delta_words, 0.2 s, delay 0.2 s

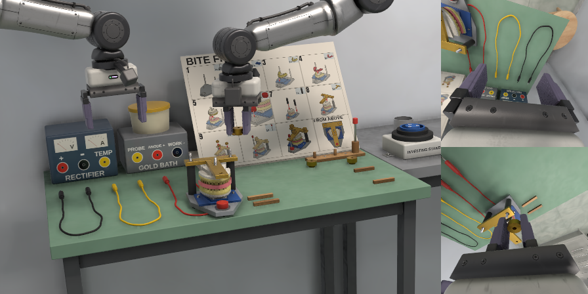R 17 338 1397, 0 100 1, 98 1 -21, 24. L -226 284 1312, 0 100 0, -95 0 -30, 94. Base. Camera 1337, -2 26 96, 100 6 0

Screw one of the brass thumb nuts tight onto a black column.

R left 20 down 13 near 5 ccw 18 close 8 L right 0 B500500500
